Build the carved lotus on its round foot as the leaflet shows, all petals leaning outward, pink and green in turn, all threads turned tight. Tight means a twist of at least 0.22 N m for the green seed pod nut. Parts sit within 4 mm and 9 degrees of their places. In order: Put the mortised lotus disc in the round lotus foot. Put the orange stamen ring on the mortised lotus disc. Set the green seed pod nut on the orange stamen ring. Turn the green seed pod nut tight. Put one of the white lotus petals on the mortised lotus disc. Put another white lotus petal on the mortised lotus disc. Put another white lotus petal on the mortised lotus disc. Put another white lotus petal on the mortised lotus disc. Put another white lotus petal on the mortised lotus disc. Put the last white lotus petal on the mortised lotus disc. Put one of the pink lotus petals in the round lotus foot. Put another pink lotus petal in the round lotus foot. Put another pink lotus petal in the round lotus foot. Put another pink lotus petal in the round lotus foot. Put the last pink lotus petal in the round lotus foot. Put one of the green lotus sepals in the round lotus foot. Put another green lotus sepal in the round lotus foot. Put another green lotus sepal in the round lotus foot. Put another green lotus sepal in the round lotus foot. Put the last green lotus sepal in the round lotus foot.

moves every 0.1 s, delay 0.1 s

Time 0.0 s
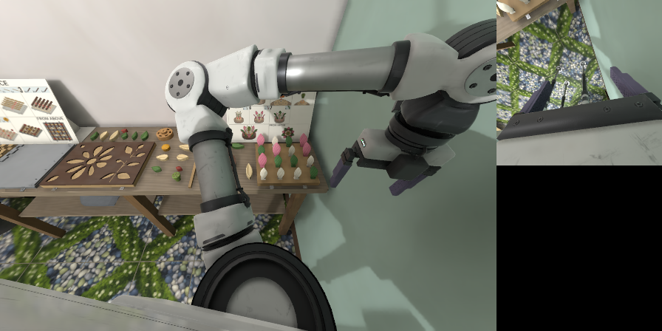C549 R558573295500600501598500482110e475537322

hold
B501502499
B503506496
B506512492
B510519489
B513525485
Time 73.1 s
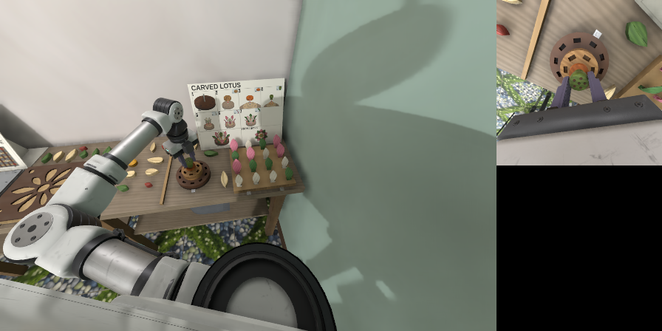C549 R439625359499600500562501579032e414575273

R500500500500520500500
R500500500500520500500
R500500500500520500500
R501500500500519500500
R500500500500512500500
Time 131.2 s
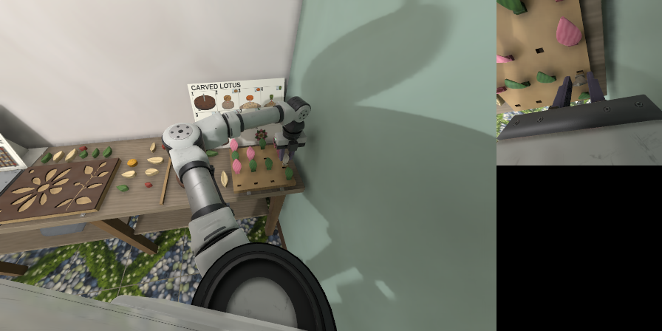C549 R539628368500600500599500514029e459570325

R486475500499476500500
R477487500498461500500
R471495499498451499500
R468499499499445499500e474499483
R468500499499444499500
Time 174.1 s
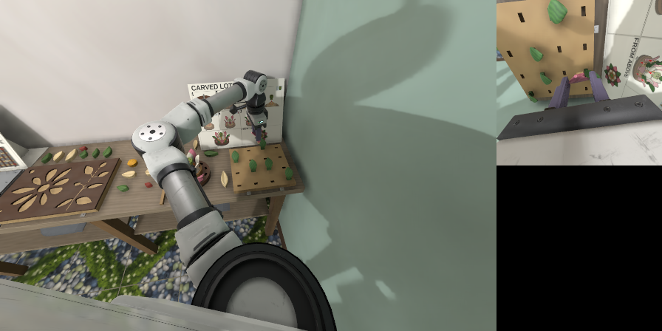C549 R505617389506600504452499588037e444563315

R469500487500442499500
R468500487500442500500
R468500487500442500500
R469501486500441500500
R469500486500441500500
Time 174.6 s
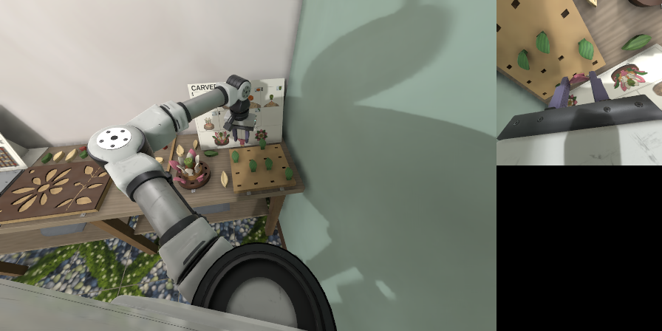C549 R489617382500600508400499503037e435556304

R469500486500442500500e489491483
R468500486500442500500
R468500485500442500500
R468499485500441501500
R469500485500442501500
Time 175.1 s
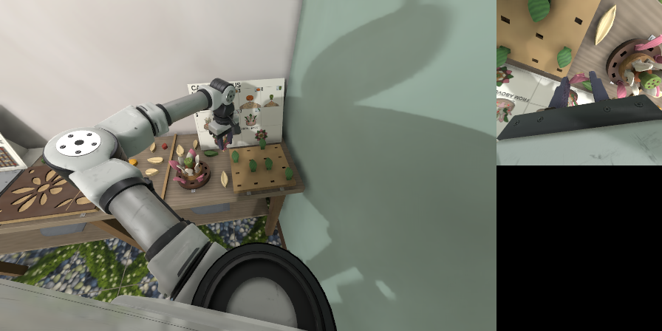C549 R474617376493600505439500420037e430552296

R470501486499443501500
R471502486499446500500
R477511488500457500500
R483520491500471501500
R490522495500485501500
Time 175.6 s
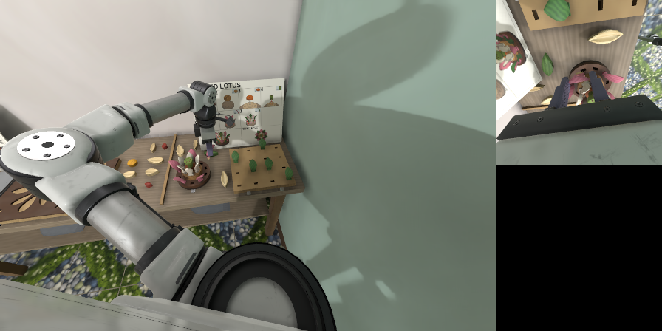C549 R459619369491600496530499405037e427547289

R495517498
R498509499500499500500
R500503500
Re498506500
hold
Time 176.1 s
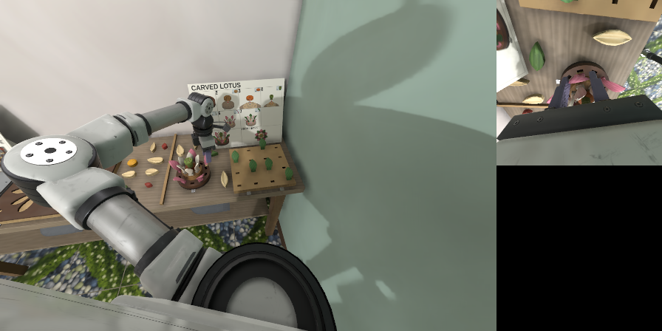C549 R456626367491599495543499410037e426550289

hold
R498504499500501499500
R496509498500502499500
R496512498
R499510499
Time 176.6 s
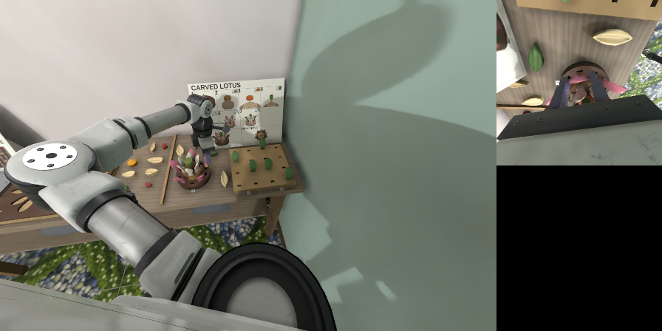C549 R455629367492600495542499409037e424553288

R500509500501500498500
R499509500502500496500
R498508499
R499506499501500498500
hold
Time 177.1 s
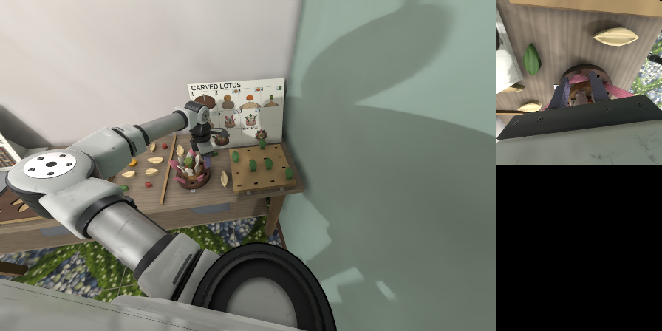C549 R455633366496600497542499409037e423556287

R500501500500500499500
R500501500
hold
R500501500500500500510
R500501500500500500506
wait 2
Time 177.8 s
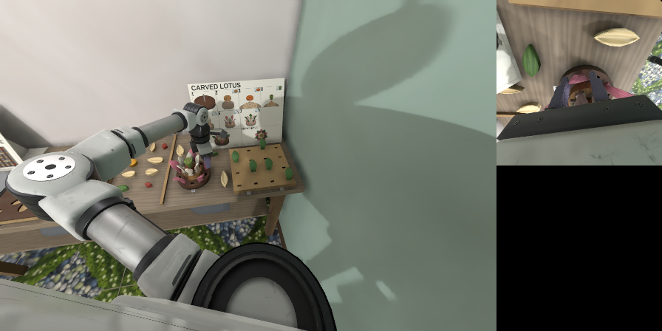C549 R454634366497600497542499409038e422557286

hold
hold
R500499500
R500495500
R501489500
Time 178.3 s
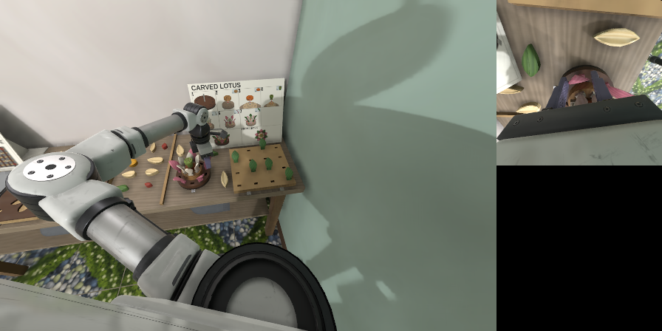C549 R454634366497600497542499409043e422557286

R502475501500504500500
R504462503500511500505
R508452505500525500500
R511452506500540500500
R513461506500550500500
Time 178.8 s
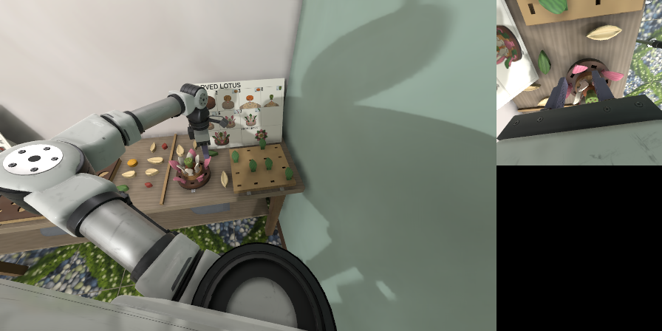C549 R457616368496600498518499402049e424550286

R512474506500554500500
R512487506501556500500
R511496506501556500500
R511500506500556500500
R511501506500557501500
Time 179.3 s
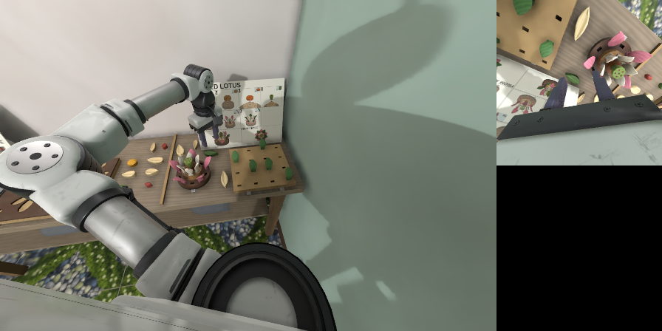C549 R464607371497600503421499438048e425551288

R511500506501557500500
R512500505501556500500
R511500505500556500500
R512501505500556500500
R512501505500556500500
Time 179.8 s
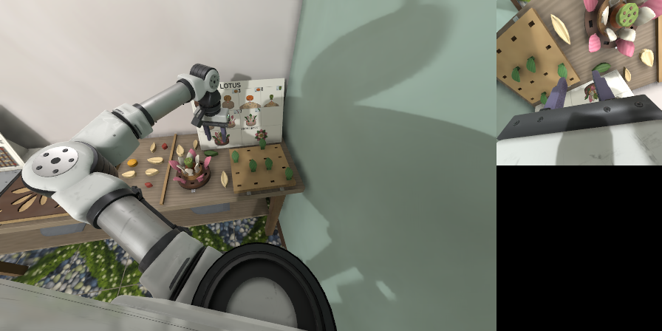C549 R469607373500600504403499525048e426555291

R511500504500557500500
R511499504500557500500
R511500505500556500500
R511500505500556500500
R511500504500556499500
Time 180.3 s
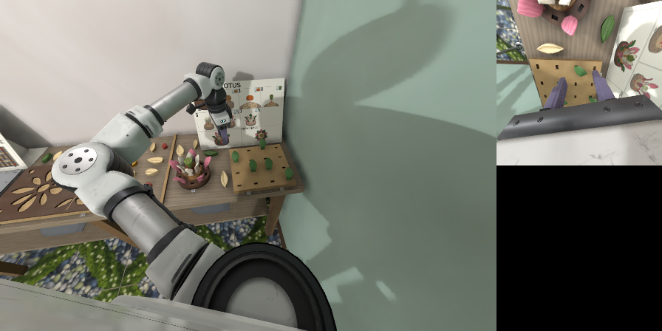C549 R475607376504600502470500595048e428561296

R511501504500556500500
R511501504500557500500
R510506504500557500500
R510514504500556500500
R510528504500555500500
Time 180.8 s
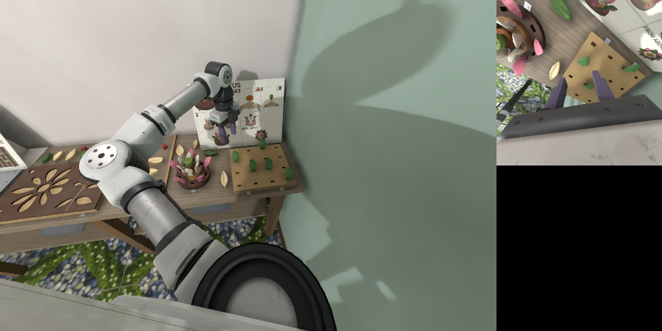C549 R480608378504600497565500576048e432564303

R510540504500552500500
R507547503500540500500
R504544502500526500500
R502531501500513500500
R501518501
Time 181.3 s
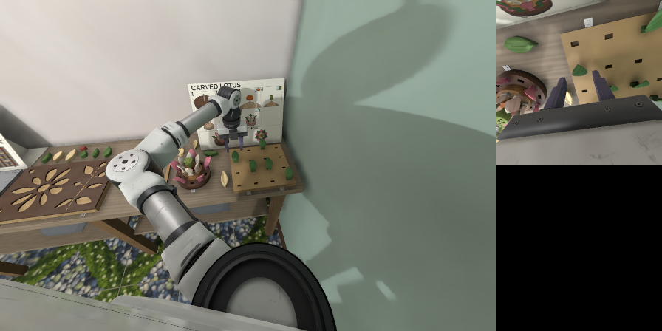C549 R484629379501600494599500515048e434575307

R500507500
hold
hold
R500500500
R500501500
R500507500
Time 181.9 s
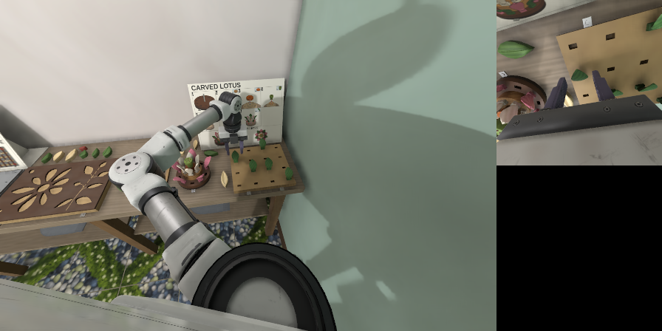C549 R484632379501600494599500513048e434577307

R500513500
R500511500501500500483
hold
R500500499
hold
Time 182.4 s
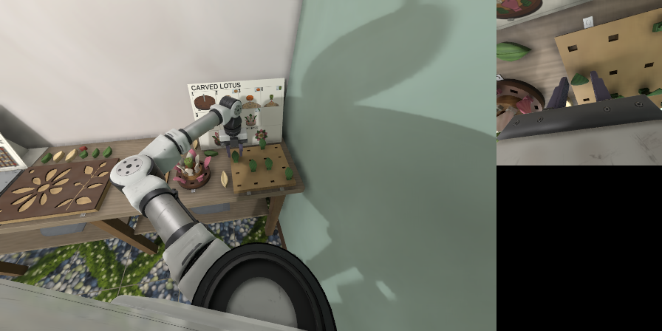C549 R484635379501600495599500513035e434579307

R500500500500500500497
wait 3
R500495500500500500496
R500488500500500500509
R500473500
R497459500499499500500e502482502
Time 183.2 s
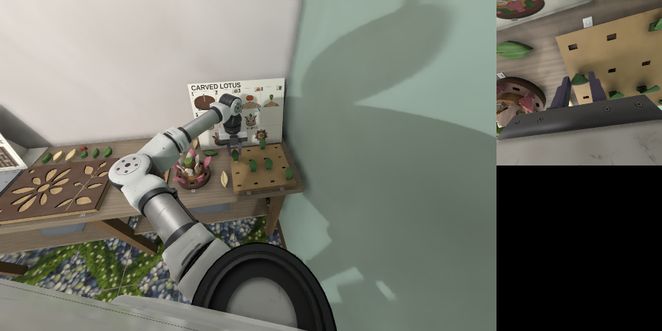C549 R484630379501600495599500513033e434576306

R484450499498495500500e499478498
R468448497497491500500e493467488
R451452496497486499500e490462483
R440460496496482499500e491459479
R435475496495480498500e491472479
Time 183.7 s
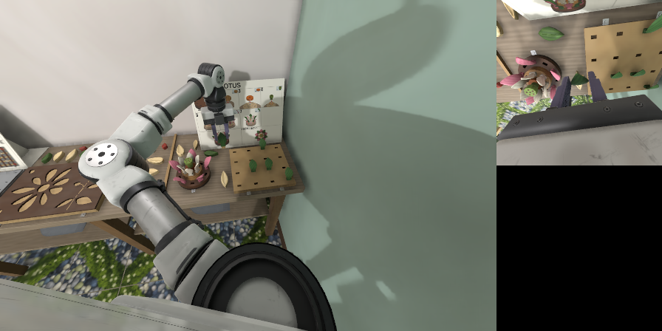C549 R469607378503600491596500529033e432564303

R434488495495480498500
R434501495496481498500
R436511495496481498500
R442526495496483498500
R451540496497485498500
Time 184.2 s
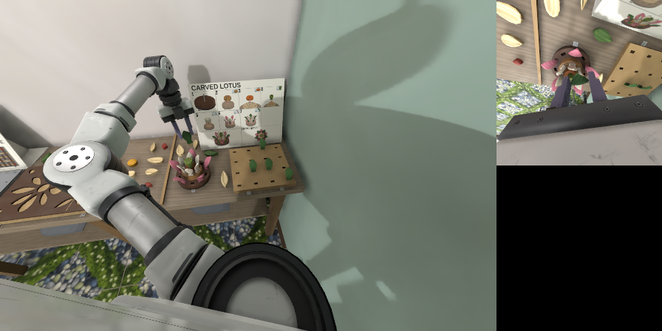C549 R435606376512598485580499560033e427558295

R469548497499490499500
R486547497
R498534498500499501500
R500519499
R501508500500500500500
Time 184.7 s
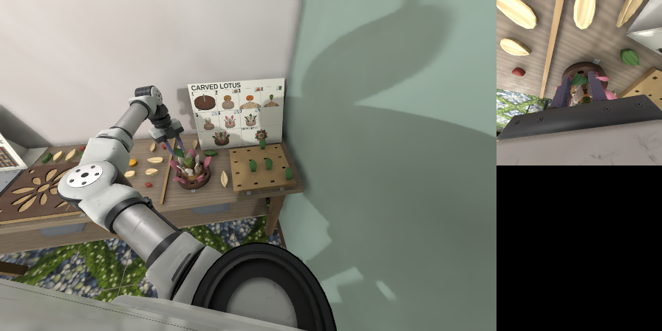C549 R424627374515598485572500569033e424570293

hold
hold
hold
R502504498500500499500
R503509496500501498500
R502511496
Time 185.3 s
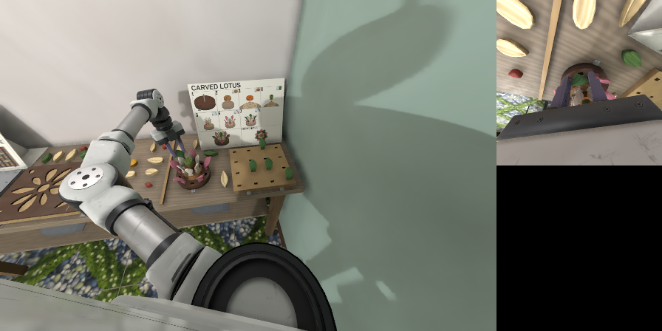C549 R425629374516598485573499569033e424572292

R501510498
R502509499503500504500
R503508498507500507500
R502506497508500507500
R501504498506500505500
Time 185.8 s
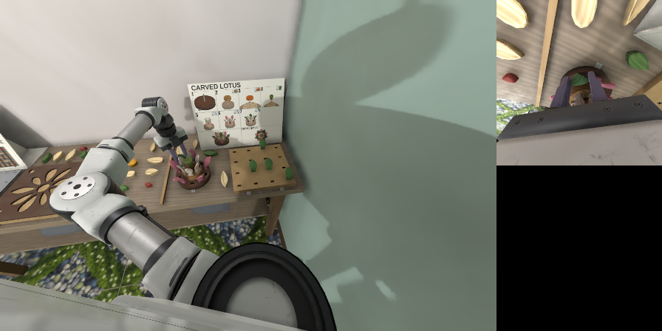C549 R426633373510599491573499568034e421573289

R501503499
hold
hold
hold
R500500500500500500510
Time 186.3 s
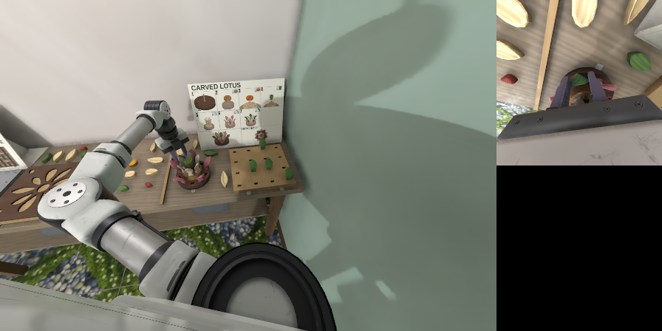C549 R426634372507600494573499568033e419573285

R500500500500500500505
hold
hold
hold
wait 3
R500497500
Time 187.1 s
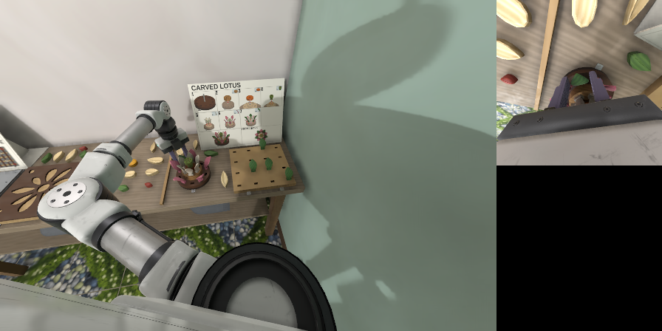C549 R426634372507600494573499568038e419573285

R500493501
R499482502
R498468502
R505461502500502500510
R518463501500505501500
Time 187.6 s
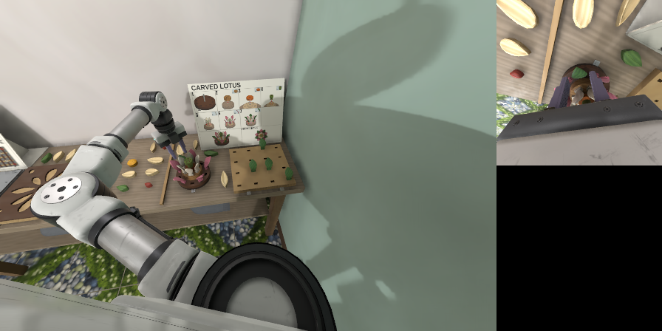C549 R426623373507600495574498568038e420567286

R536475499500508501500
R552487496500512500500
R562496494500514500500
R565500493500515500500
R565501494500515500500
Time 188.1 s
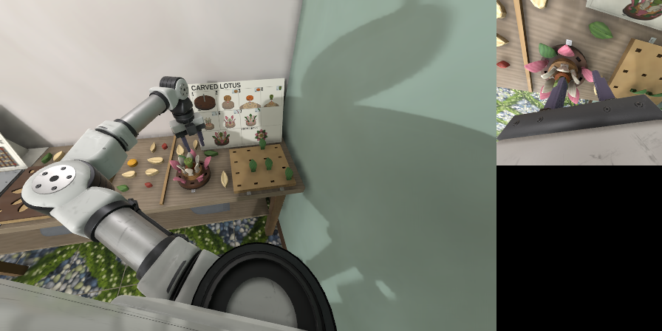C549 R453616371504600494586499551048e422562288

R565500494500514500500
R565500494501514500500
R565500493501515500500
R564505493500515500500
R563514494500514500500
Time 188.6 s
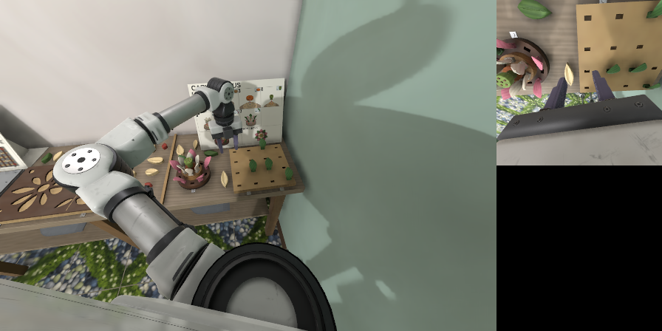C549 R483616367502600495596500529048e428561296

R553526495500512500500
R538535496500509500500
R522534498500505500500
R509524499
R502513500
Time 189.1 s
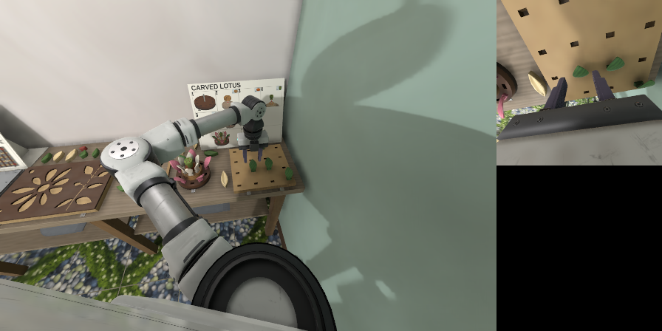C549 R504631365500600494599501513048e436568308

hold
hold
hold
R500507500
R500512501501500500483
R500510501
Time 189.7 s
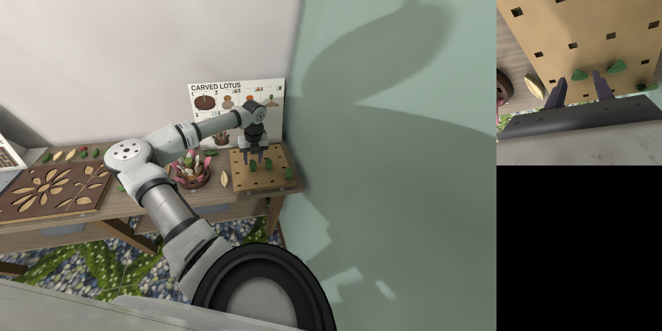C549 R504633365500600494599500513048e436569308

hold
R500500500
hold
hold
R500500500500500500497
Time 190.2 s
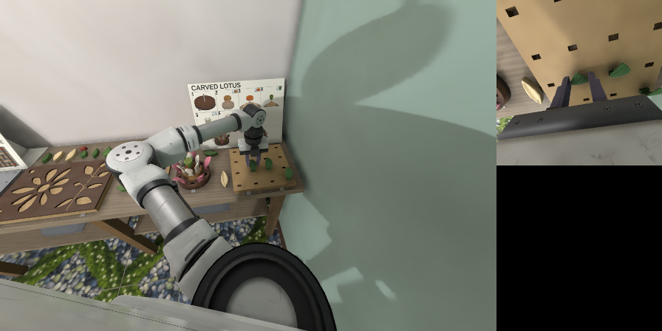C549 R504635365500600495599500513033e436570308

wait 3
R500496500500500500496
R500490500500500500509
R500476500
R498463499500498500500
R488454497499492500500
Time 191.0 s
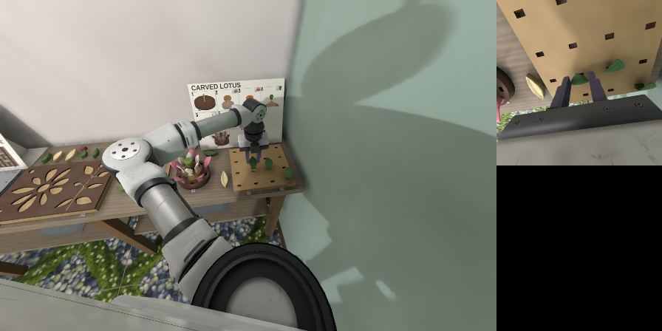C549 R504629365501600495599500513033e436568308

R475451495498485499500
R459452492497475499500
R447457488497466499500
R441470486497462498500
R439484487497461498500
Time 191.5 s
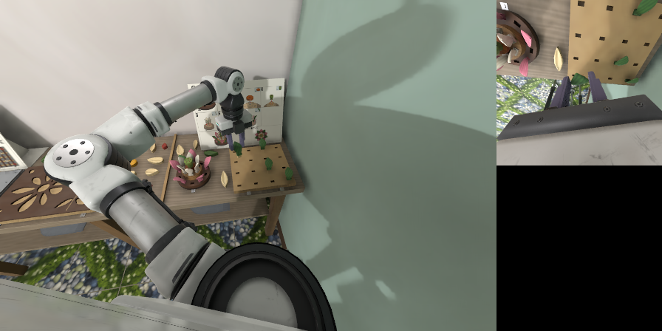C549 R485605361505600493585500552033e429556296

R439494487497461498500
R439498487497461498500e482495457
R439500488498461497500
R439500488499461497500
R439501488499461497500
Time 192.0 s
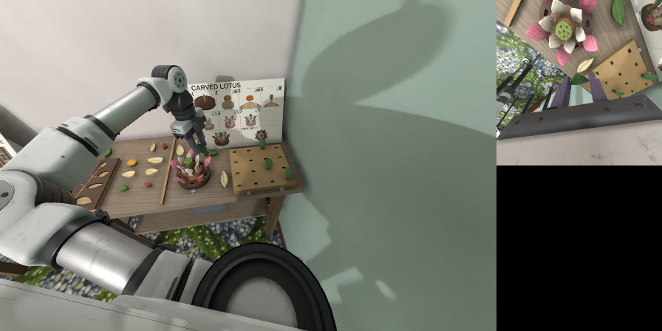C549 R453602355514599496531500595033e418553274

R439501489499461497500
R441507490500463497500
R446515490501466498500
R460529493501475498500
R477541496501484499500
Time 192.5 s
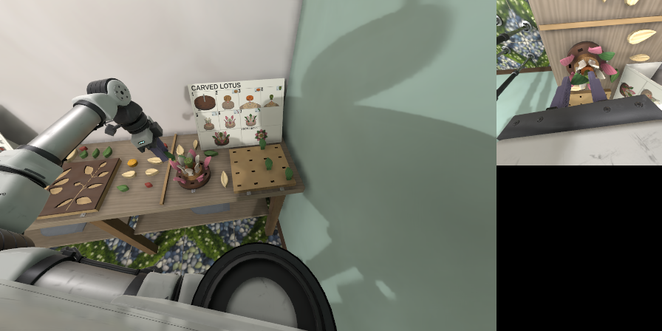C549 R423607350519598507466500594033e413555257

R491547499500493500500
R499543501
R502530501
R501517500
R500506500
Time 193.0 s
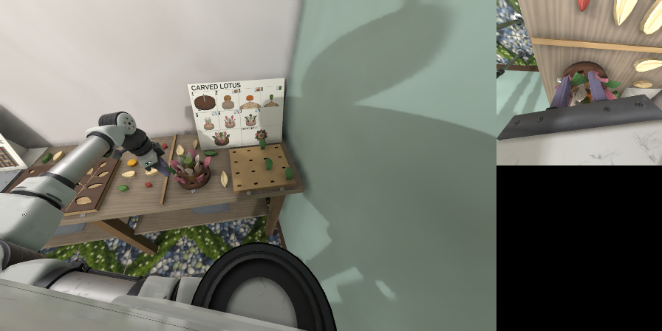C549 R420626349519598508457501590033e411565254

R500502500
hold
hold
R503504501501500500500
R505509502
R504511502
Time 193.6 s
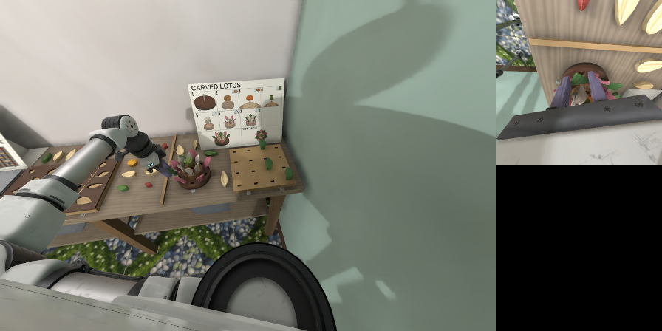C549 R421628350519598509457500590033e411567254

R502510501500500501500
R502508501498500505500
R503507501496500509500
R503506502495500509500
R502505501497500507500
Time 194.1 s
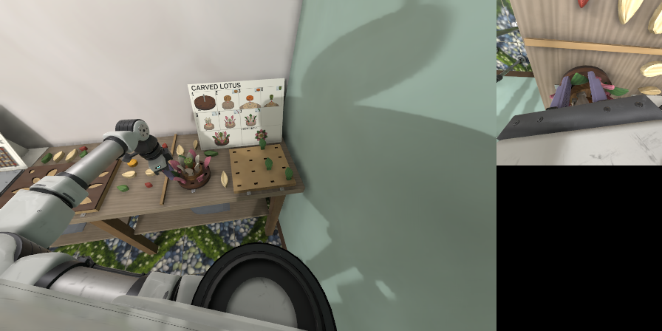C549 R422633351511599506457499590033e411566257

R501503500498500504500
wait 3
R500500500500500500510
R500500500500500500505
hold
hold
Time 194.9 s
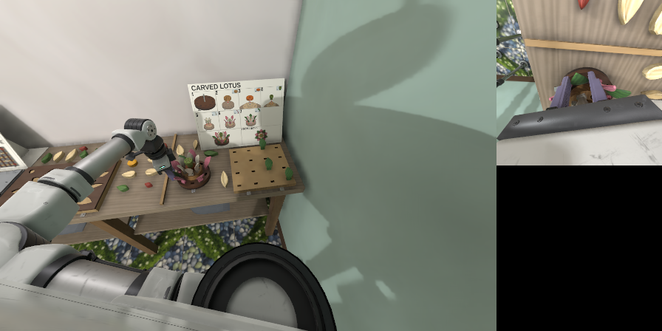C549 R423634351506600503457499590033e412564259

hold
hold
R500498500
R499495500
R499487499
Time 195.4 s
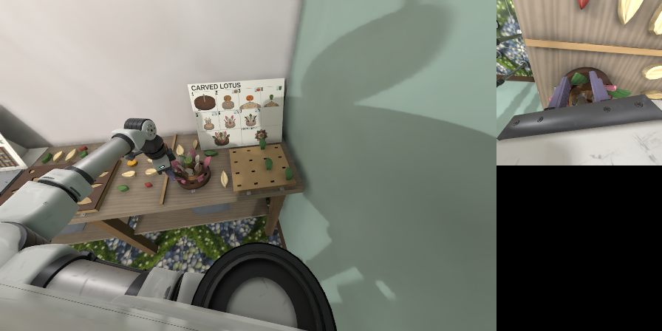C549 R422633351506600503457499590038e412564259

R498474499
R501463499500502500510
R510463501500508500500
R525470504500515500500
R543483508500524500500
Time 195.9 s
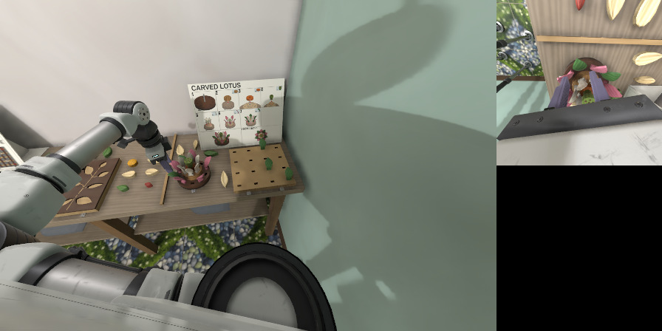C549 R427618351506600503467499594044e414556259

R556493510499530500500
R562499511499533500500
R563500512500534500500
R563501511500534500500e511499535
R562501511500533500500
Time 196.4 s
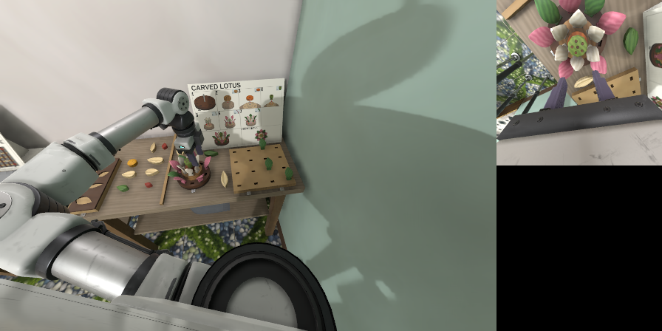C549 R454616356506600499519499598048e416556271

R562500512500533500500
R562500512500533500500
R563500512500533500500
R562500512500534500500
R562500512500534500500
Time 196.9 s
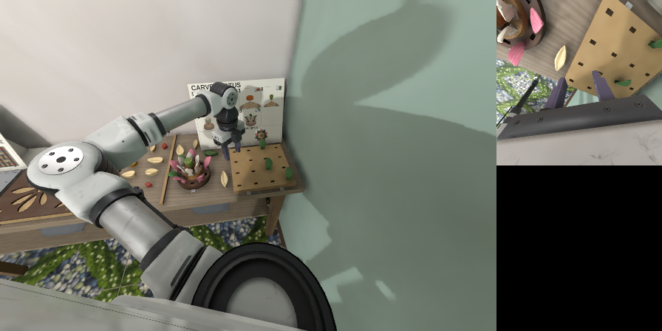C549 R487616361504600496571500570048e426556292

R562503512500533500500
R560512511501532499500
R554523510501529499500
R539533508501521500500
R524535505500513500500
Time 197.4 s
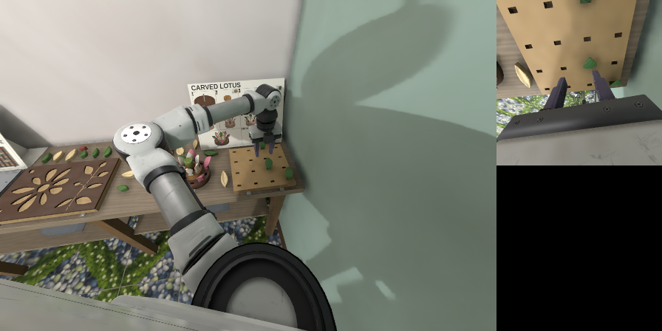C549 R517622367501600494598500521048e443561313

R510526502
R502515500
R500506500501500500500
hold
hold
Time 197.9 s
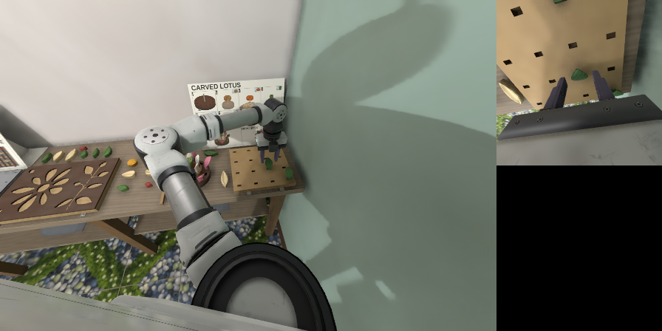C549 R521632368501600495599500513048e448567318

hold
R500507500
R500512501500500500483
R500511500
R500504500
hold
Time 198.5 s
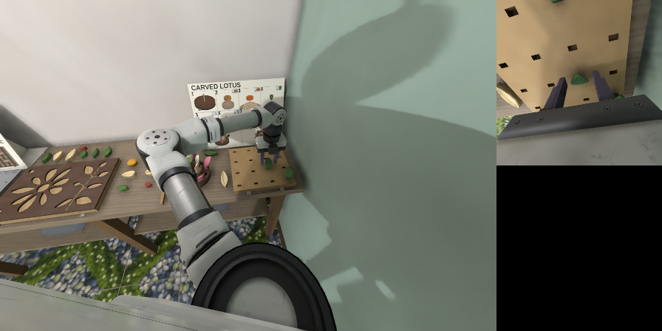C549 R521636368501600495599500513048e448569318

hold
hold
R500500500500500500497
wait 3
R500495500500500500496
R500489500500500500509
R500475500
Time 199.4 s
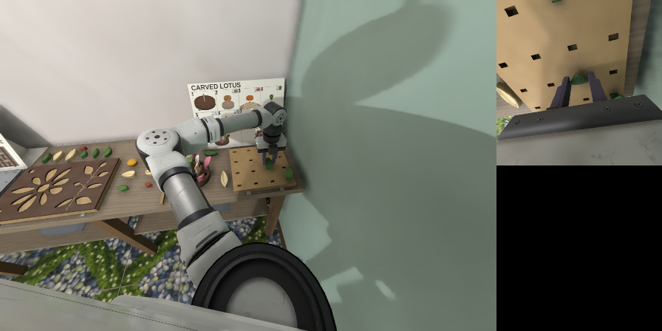C549 R521634368501600495599500513033e448567318

R498462499500497500500
R489454496499488500500
R479455491498476499500
R468467486498462499500
R459481481497452499500
